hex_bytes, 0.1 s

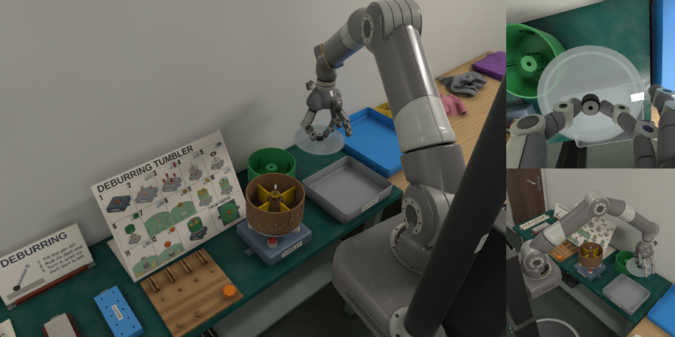R 223 820 1177, 0 100 -2, 92 1 39, 24, tips 0 -25 176, 30 95 177, 0 22 178, -30 95 176. Base. Camera 1812, 0 64 77, 100 1 0

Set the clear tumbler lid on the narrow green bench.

8E68318CC8177F3887F09800800800800800800800800800800800800800800800
